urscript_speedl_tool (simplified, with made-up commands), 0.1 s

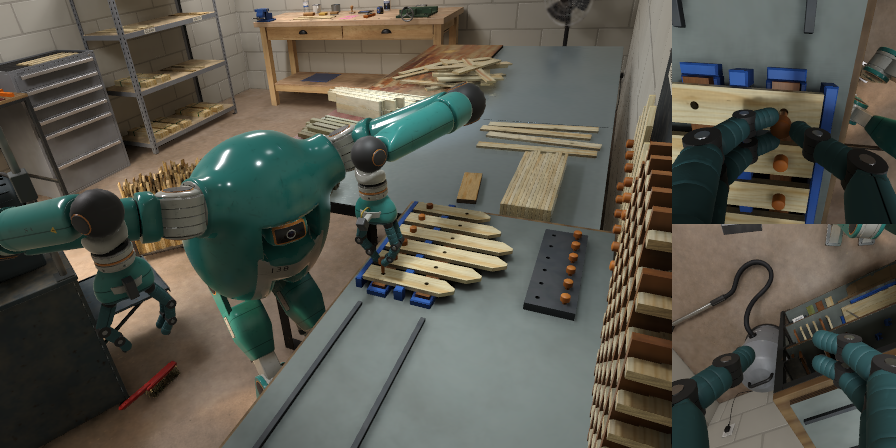R -378 546 624, 0 100 0, 77 0 64, 48, tips 0 -33 145, 12 32 147, -12 32 146. L 43 602 882, 5 100 -6, -88 7 47, 7, tips 0 13 145, 12 -12 146, -12 -11 146. Base. Camera 691, -5 50 86, 100 9 0

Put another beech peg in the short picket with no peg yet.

right: speedl(in_tool([0.000, 0.000, 0.000, 0.00, 0.00, 0.00]), a=5)
right: rq_move(158)
right: set_thumb([0.000, 0.000, 0.000])
right: set_index([0.000, 0.000, 0.000])
right: set_middle([0.000, 0.000, 0.000])
left: speedl(in_tool([-0.006, 0.000, 0.066, 0.00, 0.00, 0.00]), a=5)
left: rq_move(255)
left: set_thumb([0.000, 0.000, 0.000])
left: set_index([0.000, 0.000, 0.000])
left: set_middle([0.000, 0.000, 0.000])
set_base([0.000, 0.000, 0.00])
